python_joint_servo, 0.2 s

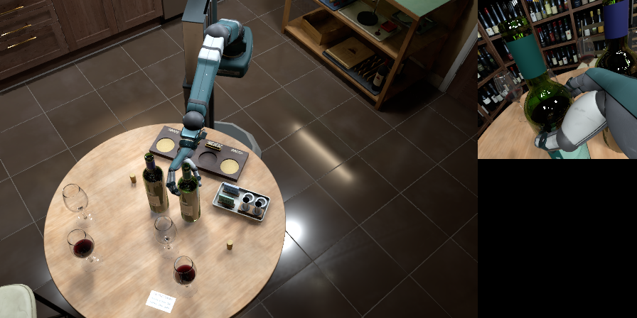R joints 95 50 64 2 69, 18 -836 193, 50 -68 -53, -81 -59 0, 63, tips 15 9 124, 21 87 125, 4 88 125. Torso joints 677. Base. Camera 228 -1587 1451, -3 58 -81, 99 12 4
arm.servo_j([1.665, 0.870, 1.114, 0.026, 1.212])
arm.gripper.move(0.063)
arm.move_thumb(0.015, 0.009, 0.124)
arm.move_index(0.021, 0.087, 0.125)
arm.move_middle(0.004, 0.088, 0.125)
torso.move(0.677)
base.move(0.000, 0.000, 0.000)

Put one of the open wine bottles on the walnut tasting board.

arm.servo_j([1.668, 0.856, 1.112, 0.040, 1.212])
arm.gripper.move(0.048)
arm.move_thumb(0.017, 0.041, 0.118)
arm.move_index(0.020, 0.068, 0.124)
arm.move_middle(0.004, 0.075, 0.123)
